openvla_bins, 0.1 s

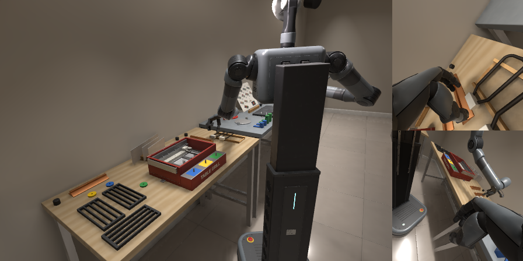R 694 -58 1501, 5 94 33, -100 8 -6, 25, tips 17 26 124, 25 68 124, 6 68 124, -13 41 67. L 134 -8 1707, -12 99 9, 81 15 -56, 55, tips 17 -11 124, 27 -82 125, 6 -82 125, -13 -40 67. Base. Camera 656, -6 -94 -33

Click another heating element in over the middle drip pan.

128 128 128 128 128 128 65 128 128 128 128 128 128 128 128 128 128 128 128 128 131 129 128 128 128 146 128 128 128 128 128 128 128 128 128 128 128 128 128 128 128
